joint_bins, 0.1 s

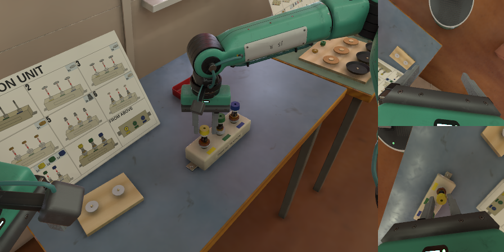R joints -2 103 -3 117 -80 80 -76, 434 -498 108, 1 0 -100, 98 20 1, 33. L joints 115 12 -88 86 -66 98 -104, 537 -40 306, 0 0 -100, 0 100 0, 110. Torso joints 579. Base. Camera 326 34 636, 20 -70 -69, -97 -24 -3

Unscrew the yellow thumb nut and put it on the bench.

128 131 125 128 130 125 171 77 128 128 128 128 128 128 128 255 128 128 128 128
